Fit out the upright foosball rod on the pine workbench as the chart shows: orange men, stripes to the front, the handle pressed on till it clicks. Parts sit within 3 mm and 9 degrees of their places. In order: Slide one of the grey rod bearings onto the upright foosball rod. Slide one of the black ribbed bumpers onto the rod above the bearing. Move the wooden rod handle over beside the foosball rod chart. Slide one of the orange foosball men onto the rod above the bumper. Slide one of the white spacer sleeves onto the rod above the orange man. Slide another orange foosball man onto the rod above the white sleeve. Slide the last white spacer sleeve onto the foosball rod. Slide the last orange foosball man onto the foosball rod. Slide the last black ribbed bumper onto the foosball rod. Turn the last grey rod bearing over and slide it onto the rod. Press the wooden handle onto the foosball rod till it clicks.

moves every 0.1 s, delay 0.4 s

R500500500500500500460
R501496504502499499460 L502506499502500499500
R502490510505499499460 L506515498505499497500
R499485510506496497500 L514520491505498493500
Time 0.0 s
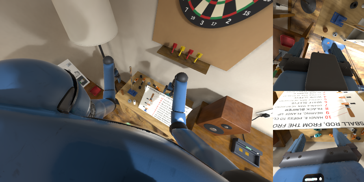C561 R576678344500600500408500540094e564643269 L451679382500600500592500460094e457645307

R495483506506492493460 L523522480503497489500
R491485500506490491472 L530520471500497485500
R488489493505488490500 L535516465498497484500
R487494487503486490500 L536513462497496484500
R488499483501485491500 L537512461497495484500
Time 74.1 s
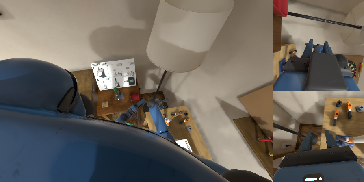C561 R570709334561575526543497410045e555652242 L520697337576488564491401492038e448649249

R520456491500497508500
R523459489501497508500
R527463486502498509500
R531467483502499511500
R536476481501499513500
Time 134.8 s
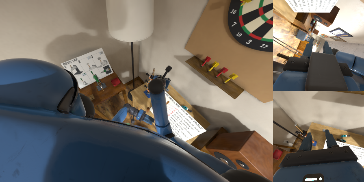C561 R554626347545559567586491450046e548648255 L536686287588509454521405522038e448650250

R510483484502502496500
R506491492
R502497498
hold
hold
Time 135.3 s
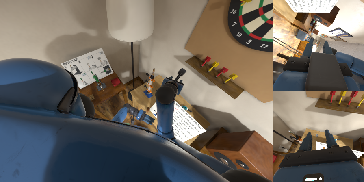C561 R564611334553550568583487446046e548649253 L536686287588509454521405522038e448650250

hold
R500502500 L500502500
R500506500e500506500 L500506500e500506500
R500511500e500512501 L500511500e500512499
R500515500e499516502 L500515500e499517499
R500518500e500519501 L500518500e500519500
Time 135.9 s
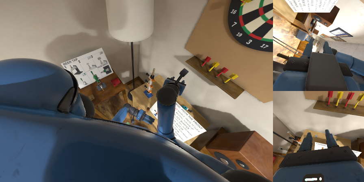C561 R564611333553550568582487445046e548649253 L536686287588509454521405522038e448650250

R500522500e501521498 L500522500e500520501
R500525500e502522494 L500526500e501521502
R500523500e501521497 L500523500e501520501
R500520500e500520500 L500519500e500520500
R500519500e500520501 L500518500e500520499
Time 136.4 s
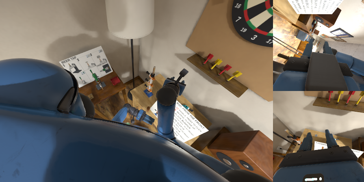C561 R564611333553550568582487445046e549649253 L536686287588509454521405522038e448650250

R500520500e500520500 L500520500e500520500
R500520499e500520499 L500521500e500520500
R500519499e500520500 L500519500e500520500
R500520500e500520500 L500520500e500520500
R500520500e500520500 L500520500e500520500
